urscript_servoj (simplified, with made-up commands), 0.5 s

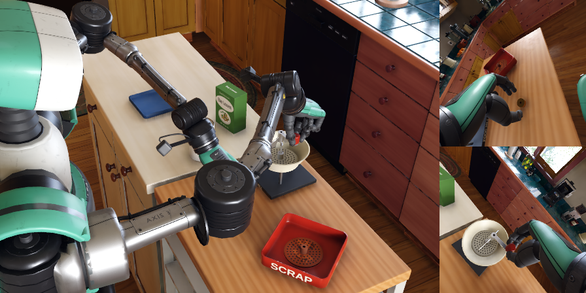R joints 95 -6 -84 53 68 -61 33, 605 170 158, -1 2 -100, 87 50 0, 10, tips 13 32 124, 24 58 125, 5 57 125, -10 43 56, -22 41 51. L joints 107 64 -120 125 78 -34 6, 410 119 44, 1 0 -100, -53 85 0, 44, tips 15 -17 124, 24 -76 125, 7 -77 125, -10 -40 66, -21 -39 59. Torso joints 266. Base. Camera 136 -771 922, 23 76 -61, 96 -29 0
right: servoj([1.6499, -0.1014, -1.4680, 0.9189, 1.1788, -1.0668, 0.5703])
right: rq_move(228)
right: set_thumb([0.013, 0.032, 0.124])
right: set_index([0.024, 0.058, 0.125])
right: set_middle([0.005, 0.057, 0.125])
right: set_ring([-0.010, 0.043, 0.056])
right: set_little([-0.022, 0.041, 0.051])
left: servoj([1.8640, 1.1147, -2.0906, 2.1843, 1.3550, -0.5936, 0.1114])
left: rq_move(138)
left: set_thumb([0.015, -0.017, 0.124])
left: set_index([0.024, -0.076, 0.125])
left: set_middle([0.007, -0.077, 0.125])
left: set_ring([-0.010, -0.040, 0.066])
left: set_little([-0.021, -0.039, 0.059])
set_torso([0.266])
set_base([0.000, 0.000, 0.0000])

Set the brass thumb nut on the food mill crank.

right: servoj([1.6357, -0.1174, -1.4675, 0.8803, 1.1767, -1.0496, 0.5478])
right: rq_move(255)
right: set_thumb([0.018, 0.053, 0.117])
right: set_index([0.021, 0.043, 0.119])
right: set_middle([0.005, 0.050, 0.122])
right: set_ring([-0.010, 0.043, 0.055])
right: set_little([-0.021, 0.041, 0.051])
left: servoj([1.7961, 1.0864, -2.1048, 2.1571, 1.2622, -0.5442, 0.1607])
left: rq_move(186)
left: set_thumb([0.016, -0.032, 0.122])
left: set_index([0.023, -0.069, 0.125])
left: set_middle([0.007, -0.068, 0.124])
left: set_ring([-0.010, -0.040, 0.064])
left: set_little([-0.021, -0.039, 0.057])
set_base([0.000, 0.000, 0.0001])
